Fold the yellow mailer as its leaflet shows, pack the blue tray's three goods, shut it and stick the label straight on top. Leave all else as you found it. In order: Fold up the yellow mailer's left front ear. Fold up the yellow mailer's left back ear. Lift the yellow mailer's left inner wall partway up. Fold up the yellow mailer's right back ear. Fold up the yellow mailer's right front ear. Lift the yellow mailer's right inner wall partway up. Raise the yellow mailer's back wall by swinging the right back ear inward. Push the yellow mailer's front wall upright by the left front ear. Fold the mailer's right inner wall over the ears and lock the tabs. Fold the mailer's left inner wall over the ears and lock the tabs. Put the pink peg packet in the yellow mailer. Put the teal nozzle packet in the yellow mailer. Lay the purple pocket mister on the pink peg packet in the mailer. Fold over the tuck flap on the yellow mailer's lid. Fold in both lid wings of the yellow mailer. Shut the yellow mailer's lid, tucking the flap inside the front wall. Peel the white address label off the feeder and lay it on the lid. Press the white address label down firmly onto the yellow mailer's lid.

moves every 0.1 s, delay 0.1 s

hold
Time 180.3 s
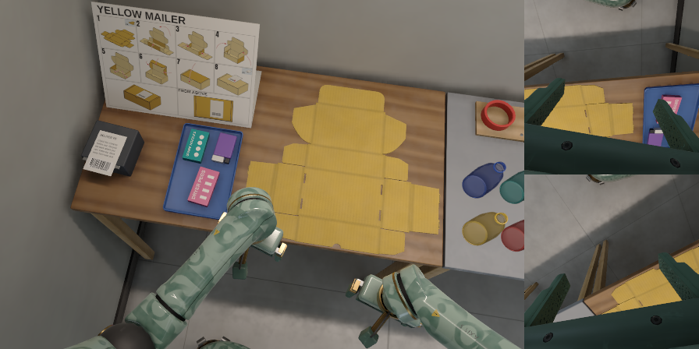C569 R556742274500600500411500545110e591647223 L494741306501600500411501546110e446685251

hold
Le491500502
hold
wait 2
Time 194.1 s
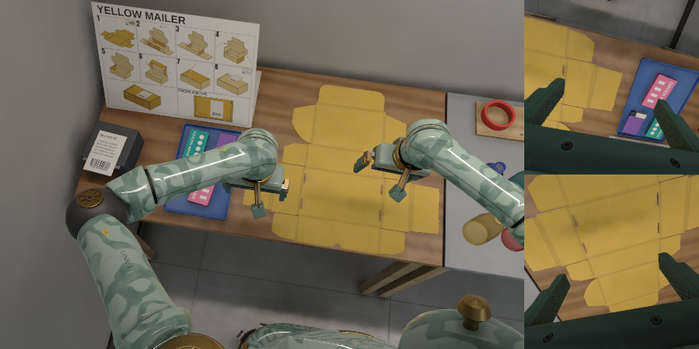C569 R566746347486598512402485514110e622688287 L495748335500600500401500515110e433677301

R500522499e503524502 L500523500e499523502
R500523499e503524502 L500524499e499524502
R500523500e502524502 L500523499e499524502
R500521500e502523502 L500520500e499522502
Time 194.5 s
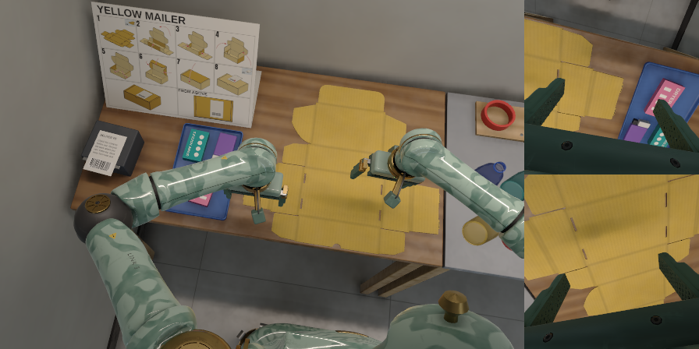C569 R566756347486598512402485514110e623698288 L495757335500600500401500515110e433687302

R500519499e503522502 L500518500e498520503
R500521499e503522503 L500520500e499521503
R500522500e503523503 L500522499e499522503
R500522500e503523503 L500522500e498523503
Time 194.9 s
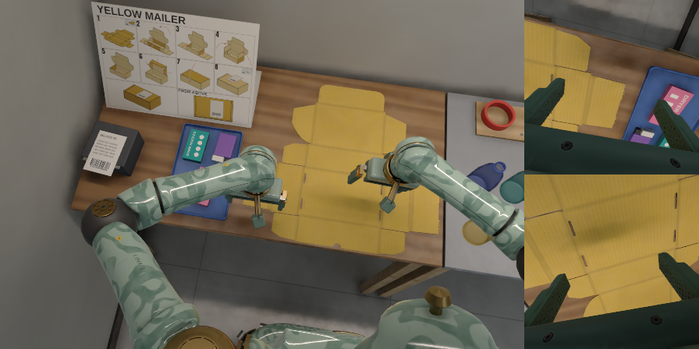C569 R566764347486598512402485514110e624705288 L495765335500600500401500515110e432694303

R500521500e504523503 L500521500e498522503
R500521499e504523503 L500521500e498522503
R500520500e504523503 L500521499e498522503
R500520500e504523504 L500521499e498522503
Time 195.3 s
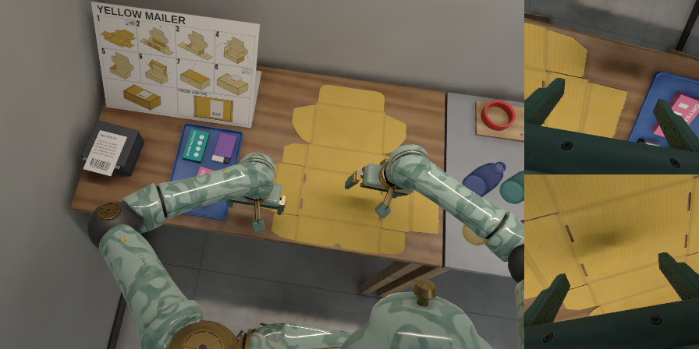C569 R566774347486598512402485514110e626717290 L495775335500600500401500515110e431705305

R500519500e504522504 L500519499e498522504
R500517499e505520505 L500516500e497520504
R500512499e505517505 L500512500e497516504
R500508499e504511503 L500508500e498511503
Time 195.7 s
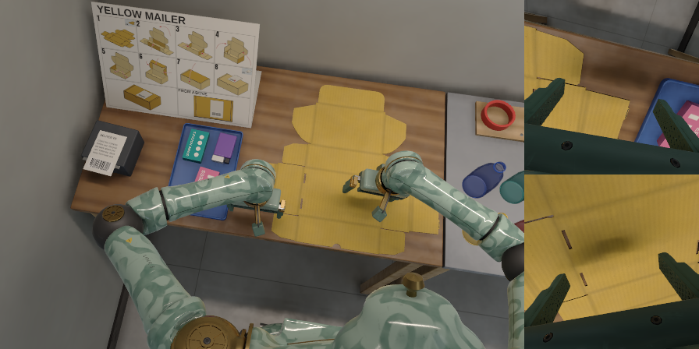C569 R566781347486598512402485514110e628725292 L495782335500600500401500515110e430714306

R500503500501500500500
hold
hold
hold
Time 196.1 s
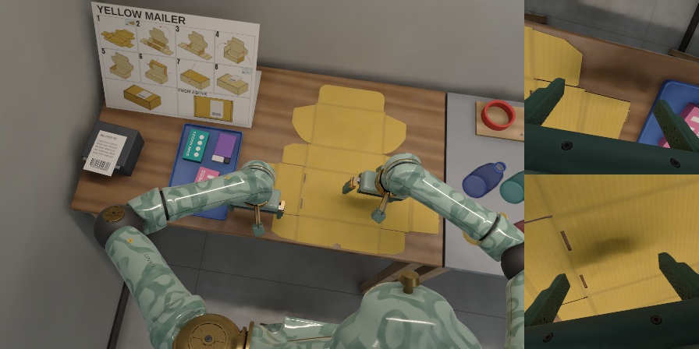C569 R566781347486598513402485514110e628726292 L495783335500600500401500515110e430715307

hold
R499500500500500500460 L501501499500500500460
R498503499500500500460 L504503498500500500460
R497506499500500500460 L507506497500500499460
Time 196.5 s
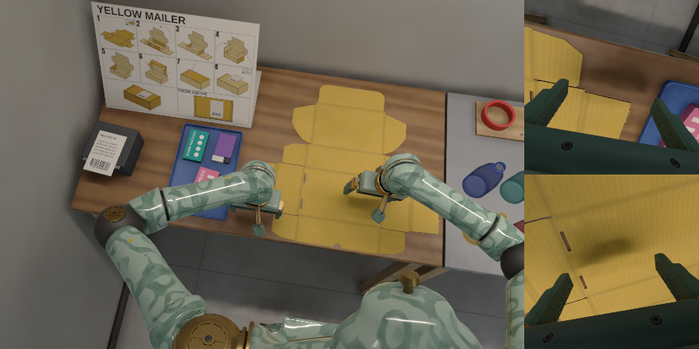C569 R565782347486598513402484514072e628726292 L495783335500600500401500515071e431715307

R496508499500499500460 L509508497500500499460
R496508500500499500460 L509508497500500500460
R496508500500500500463 L509508498500500500463
R496508499 L509508498
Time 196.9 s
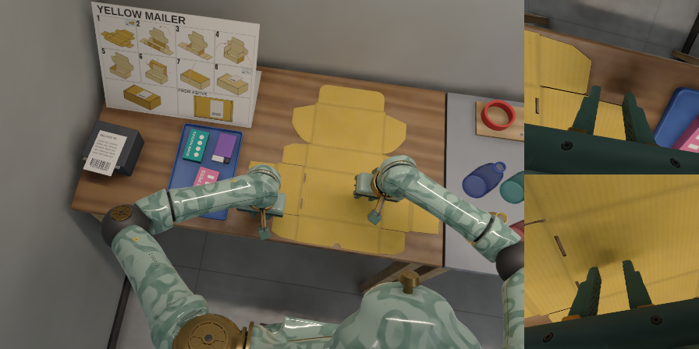C569 R564785347486598512402485513000e626728292 L499787334500600500401500515000e433718308

R496508499 L507509498
R497510499 L506509498
R498512499 L504511498
R499513500 L502511499
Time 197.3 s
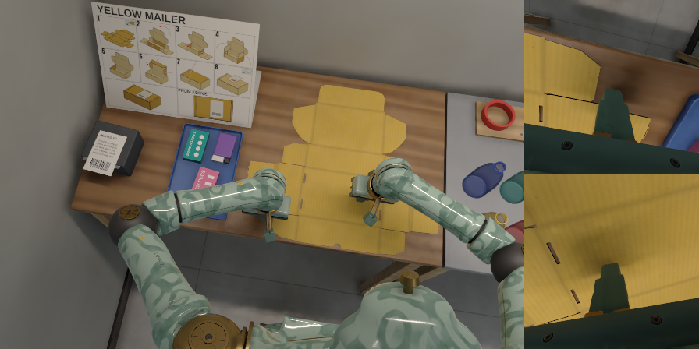C569 R562790347486598513402485513000e624730292 L502791334500600500401500515000e436720308

R500509500 L500508499
hold
hold
L500499500
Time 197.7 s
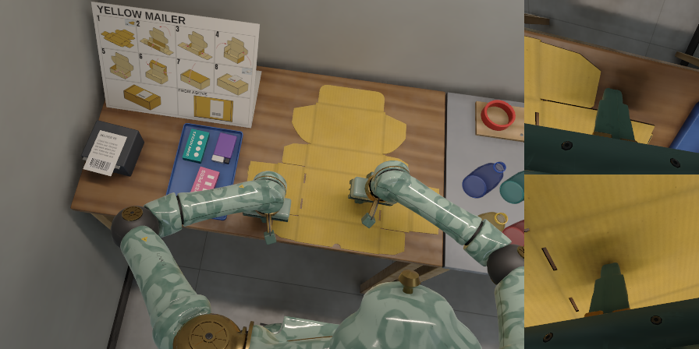C569 R562792347486598513402485513000e624731291 L502793334500600500401500515000e436721308

hold
hold
R500501499
R500503499
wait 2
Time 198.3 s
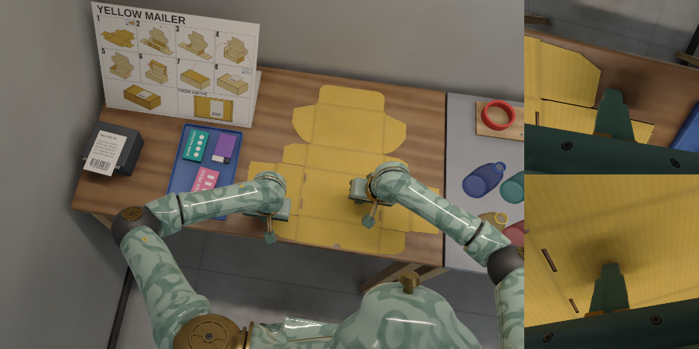C569 R562792347486598513402484513000e624731291 L502793334500600500401500515000e436721308

R500501500499500500500 L500502500
L500503500
hold
hold
R500505500 L506501500
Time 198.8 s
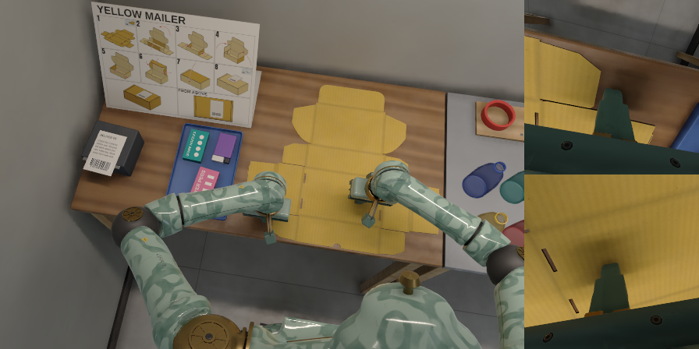C569 R562793347486598512402485513000e623731291 L502793334500600500401501515000e436722308

R500509500 L510500500
L509496501500500498500
R500509500500500500500 L505491501499500496500
L505486501499500494500
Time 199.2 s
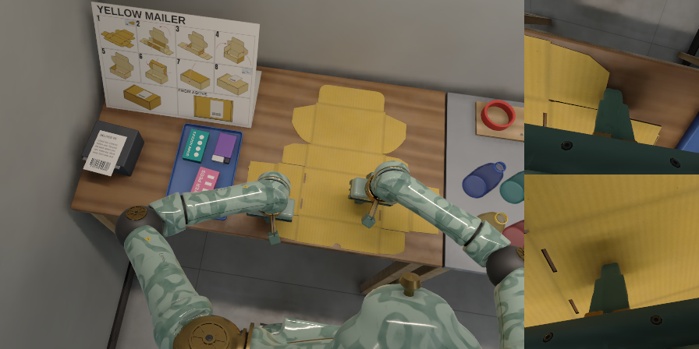C569 R562793347486598512402484513000e623731291 L504792333502600499401503515000e437721308

L507484501499500492500
L510483500499500489500
L514484500499500486500
L518487499498500484500
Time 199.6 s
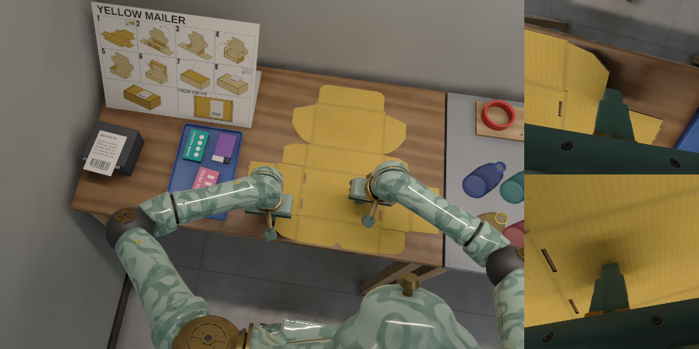C569 R562793347486598512402485513000e623732291 L507785333516599498402516515000e433719306

L522490498497500482500
L527495498497500482500
L530500497498499483500
L527499498499499489500
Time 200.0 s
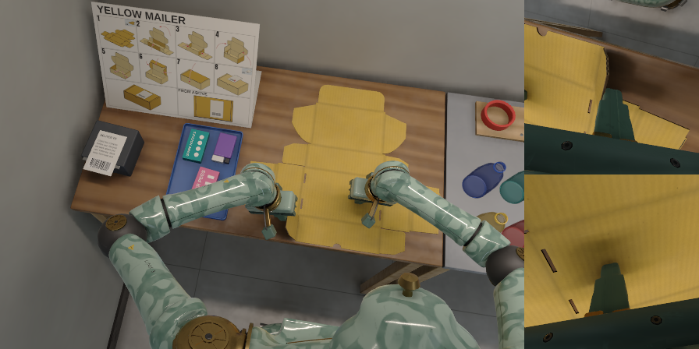C569 R562793347486598512402484513000e623732291 L515782332536593494408536514000e431720304

L525499497
L525504497500500501500
L524509497501500506500
L521513498502500511500
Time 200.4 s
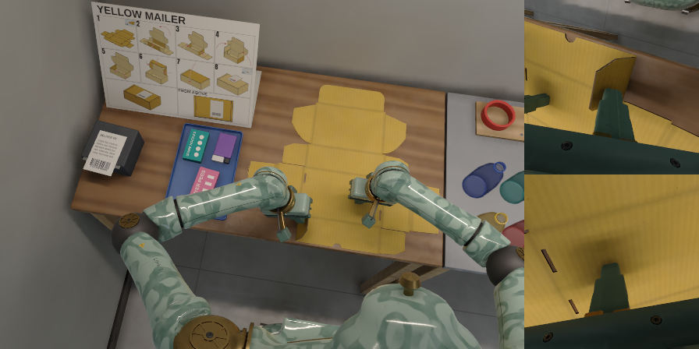C569 R562793347486598512402484513000e623732291 L526784330538592494409539514000e438725307

L519516498502500515500
L516518499502500516500
L513517500502500515500
L507511500502500510500
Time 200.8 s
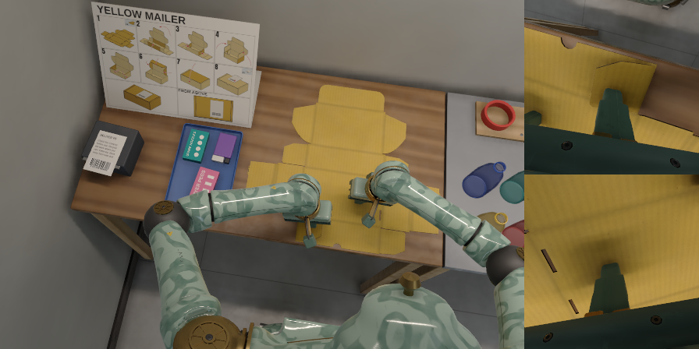C569 R562793347486598512402484513000e623732291 L533791329518598497403518514000e454727314

hold
hold
hold
L490491503499500495500
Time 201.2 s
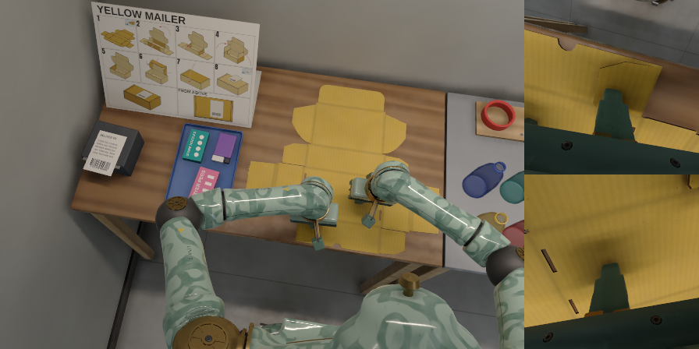C569 R562793347486598512402485513000e623732291 L533791329514599498402514515000e456726315

L479480506498500492500
L470476513500500495500
L469482521501500502500
L475492538503500506500
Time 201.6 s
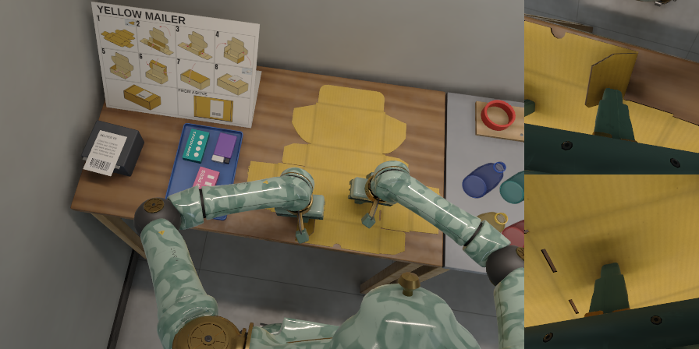C569 R562793347486598512402485513000e623732291 L525784333520598498403520515000e446723313

L480502553504500508500
L482507560503500508500
L481509561501500507500
L480509561499500507500
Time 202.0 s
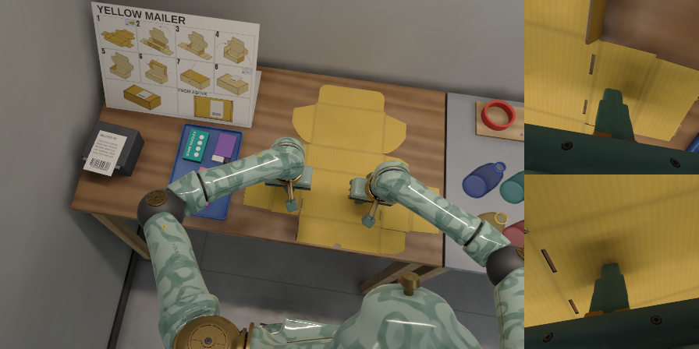C569 R562793347486598512402484513000e623732291 L516785357508600502402508515000e451719317

L481509558499500506500
L485511548499500505500
L488514535500500504500
L493516520
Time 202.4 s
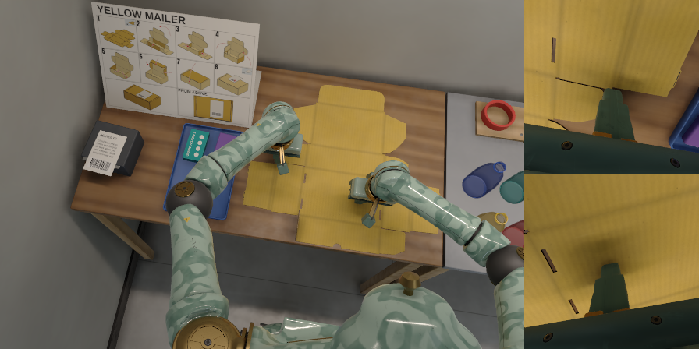C569 R562793347486598512402484513000e623731291 L509789377502600499401502515000e466719321

L497517509501500501500
L500513503
hold
hold
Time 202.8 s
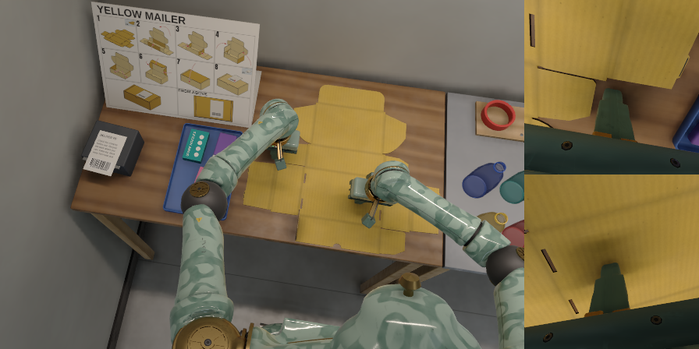C569 R562793347486598512402484513000e623732291 L508793379501600500401501515000e469720321

L507502500
L512501499
L512496499499500498500
L506491500499500496500
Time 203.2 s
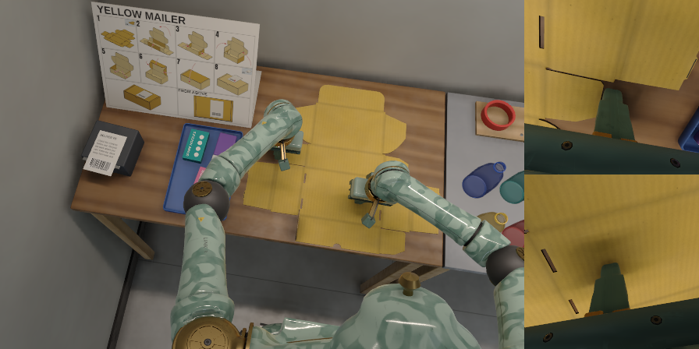C569 R562793347486598512402484513000e623732291 L511793379501600500401501515000e471720321

L505486500499500494500
L507485500499500492500
L510485499499500489500
L513485499498500486500
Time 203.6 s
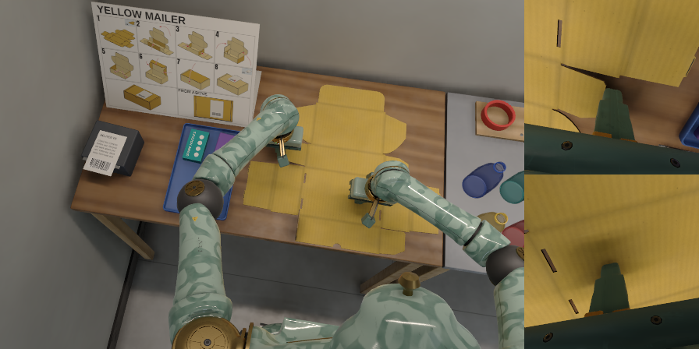C569 R562793347486598512402485513000e623731291 L513787378511599498402511515000e466719321

L517488498497500484500
L521491497497500483500
L526495496498500482500
L526496497498500484500
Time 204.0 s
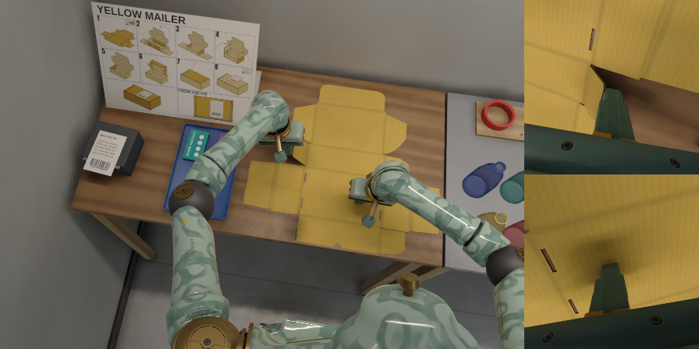C569 R562793347486598512402484513000e623732291 L520782377533594495407534514000e463720320

L525498497498500489500
L526501497499500496500
L525505497500500502500
L524509497501500506500
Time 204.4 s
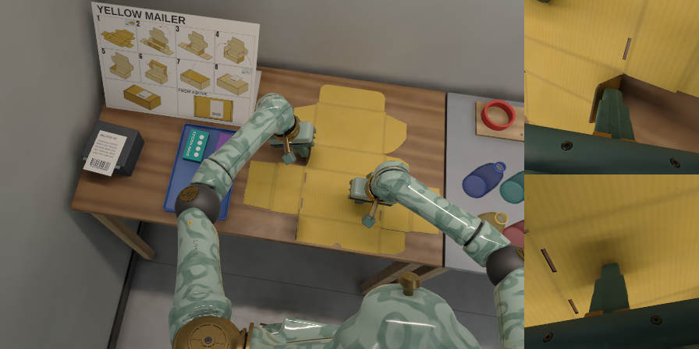C569 R562793347486598512402484513000e623732291 L531782376541591493410541514000e468722320

L521513498502500511500
L519516498502500514500
L516519499502500516500
L512518500503500516500
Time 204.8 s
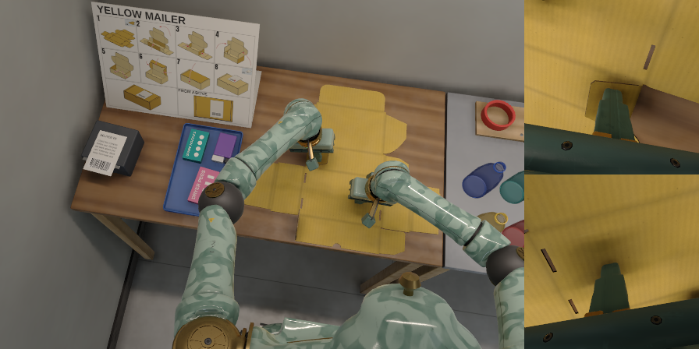C569 R562793347486598512402484513000e623732291 L539789374523597496404524514000e482721321

L507511500502500511500
hold
hold
hold
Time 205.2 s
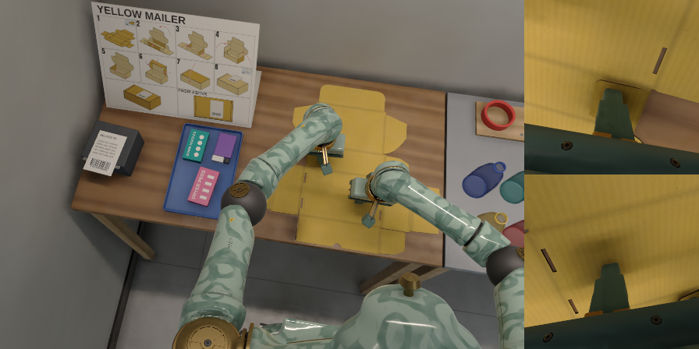C569 R562793347486598512402485513000e623731291 L540791374514599498402514515000e489720321

L490491501499500495500
L478479501499500491500
L465476497500500495500e443494503
L461482488501500502515
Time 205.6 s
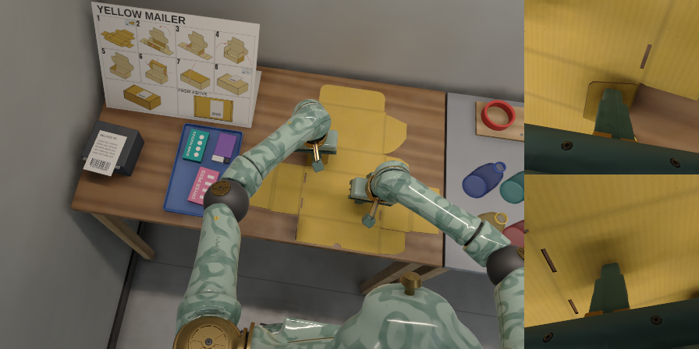C569 R562793347486598512402485513000e623732291 L533784374520598498403520515000e474719322

L460493475503500507500
L456502466504500507540
L447509468501500506540
L441511477498500505534
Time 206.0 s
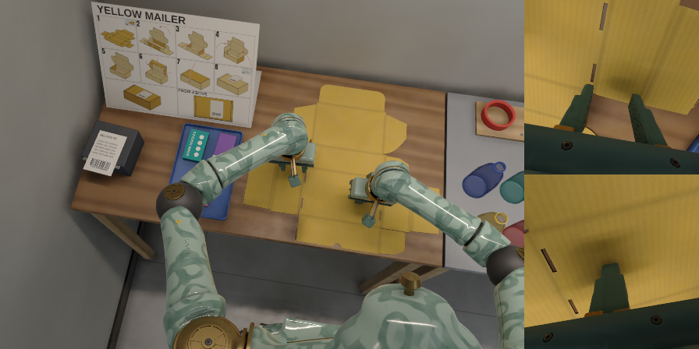C569 R562793347486598512402484513000e623732291 L515784362511599503402511515055e452719318

L446513485496500504500
L458515489497500503500
L476517494498500502500
L490518498
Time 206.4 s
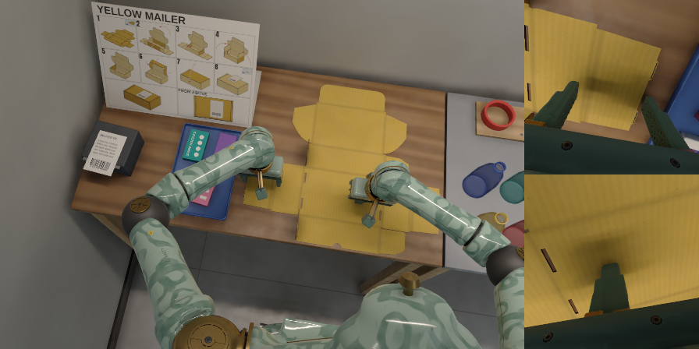C569 R562793347486598512402485513000e623732291 L497790358507600500401507515079e441719312

L498512500
hold
hold
L500504500
L500505500
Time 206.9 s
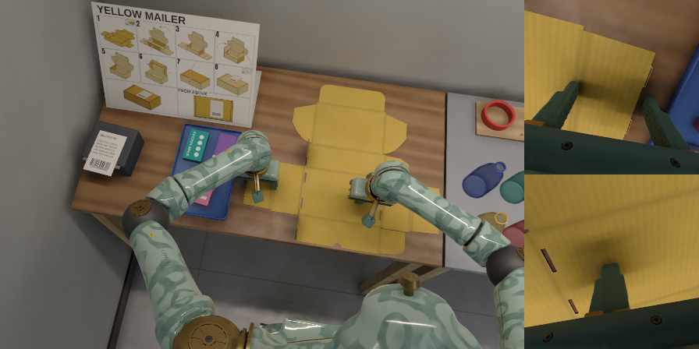C569 R562793347486598512402484513000e623732291 L497793358506600499401506515079e441720312

hold
hold
R499510499 L506503501
R499511499 L512501501
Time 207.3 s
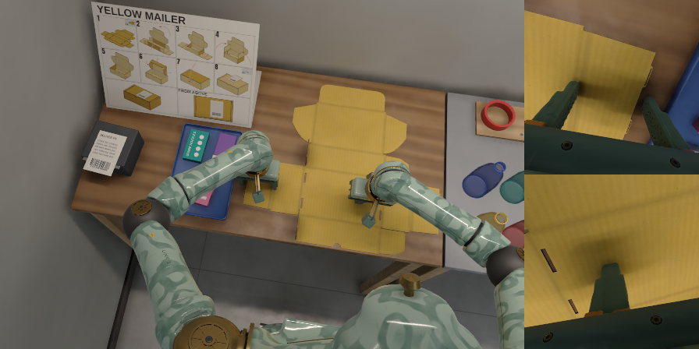C569 R562793347486598512402484513000e623732291 L497793358505600500401505515079e442721312

L513501501
hold
hold
L505494501499501497500
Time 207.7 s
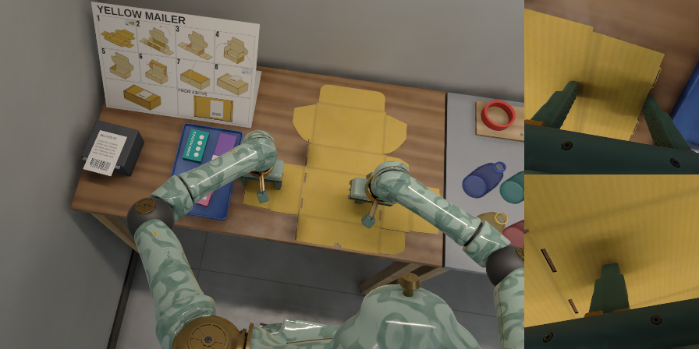C569 R562793347486598512402485513000e623732291 L499793358505600499401505514080e443721313

L507486501499501495500
L510479500500500494500
L513475499500500493500
L517475499499500492500
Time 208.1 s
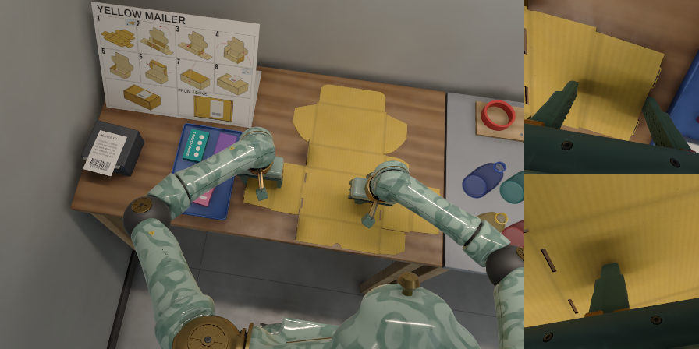C569 R563793347487598512402485513000e623732291 L500787358509600499401509515081e441718313

L518479499498501492500
L515488499499501493500
hold
L506501500
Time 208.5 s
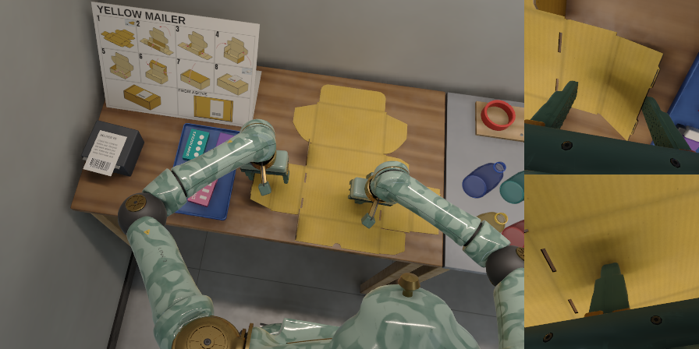C569 R563793347486598512402485513000e623732291 L504779357515599498402515515080e440716313

R499511499
hold
L503504501
L493514502
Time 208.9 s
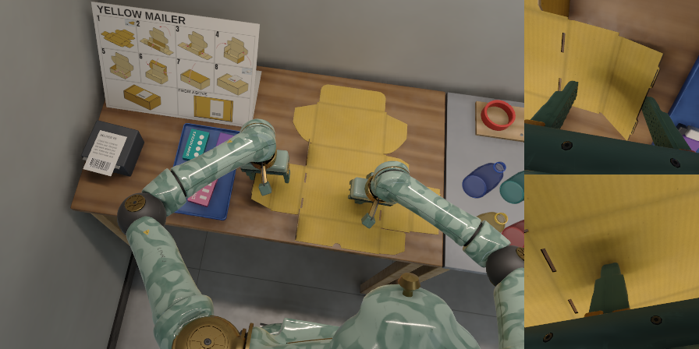C569 R563793347486598512402485513000e623732291 L504779357515599498402516515080e440716313

L482525503
L483529503
L490524502499500498500
L502505500499500494500
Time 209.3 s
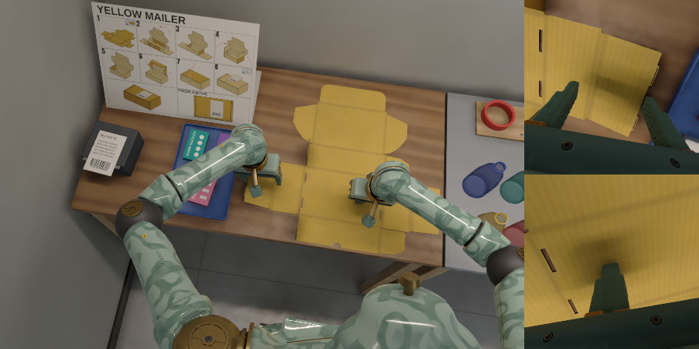C569 R563793347486598512402484513000e623732291 L499788358517598497403518515079e439720310

L511486499499500490500
L513479499499500492500
L513482499
L514485499499500498500
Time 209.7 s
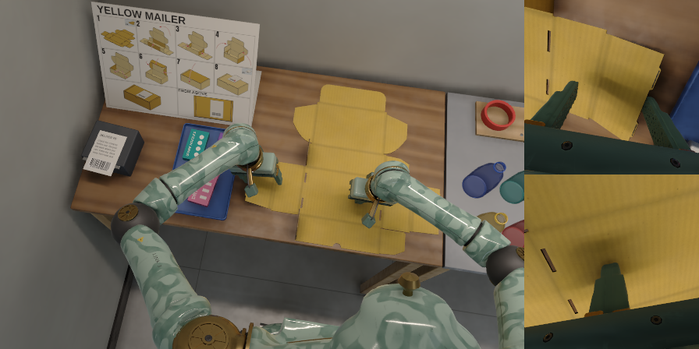C569 R563793347486598512402485513000e623732291 L501783358526596496405527515079e437719310

L513488499500499499491
L506497500500500501500
L499505501500500503500
L497506502
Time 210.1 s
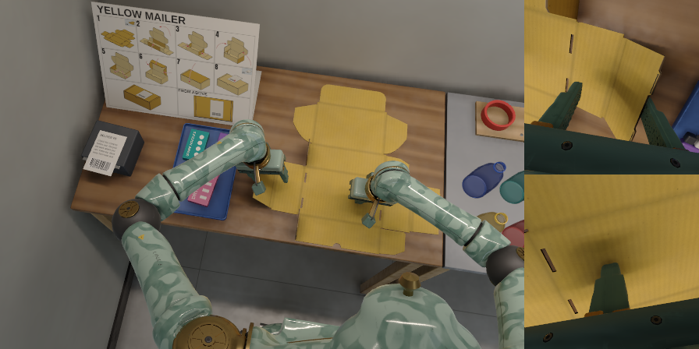C569 R563793347486598512402485513000e623732291 L505780357526597496405526515070e438718311

L499503501
hold
L500501500500500500468
hold
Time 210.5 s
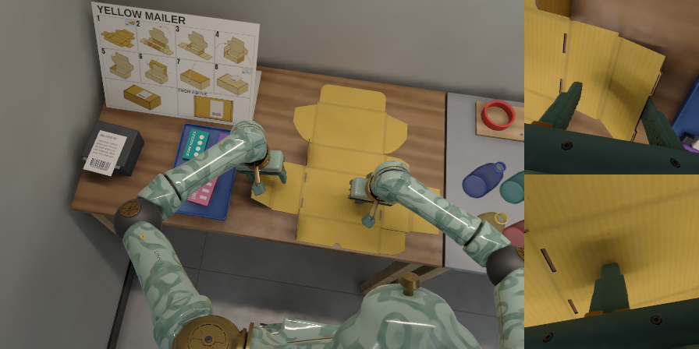C569 R563793347486598512402485513000e623732291 L504781357524597496404525514070e438718311

hold
hold
L501501501500500500461
hold
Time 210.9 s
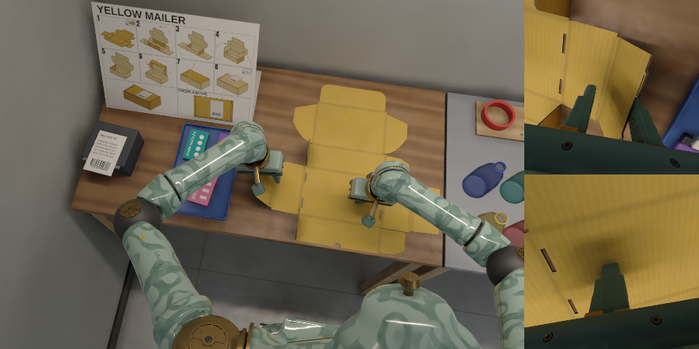C569 R563793347486598512402485513000e623732291 L504781357524597496404525514024e438718311

hold
hold
hold
hold
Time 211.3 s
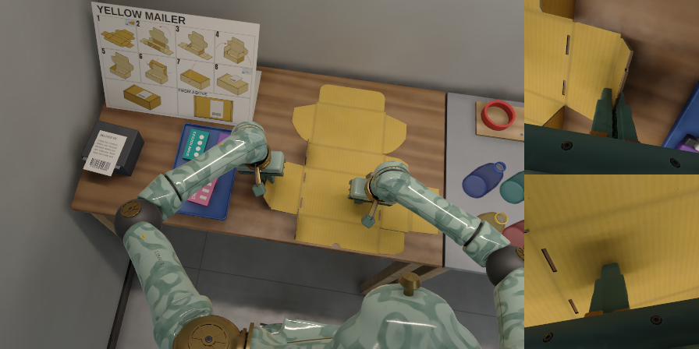C569 R562793347486598512402484513000e623732291 L505781357525597496404526515002e438718311

L499499503501499505500
L500497503501499510500
L501496504502499512500
L501497503502499512500
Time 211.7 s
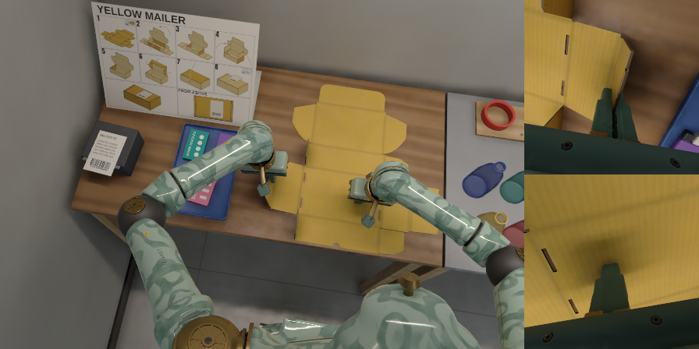C569 R562793347485598513402484513000e623732291 L505780357516599497402516515002e441717313

L502496503502499515500
L504493503502499517500
L507490502503499517500
L509487502502499514500
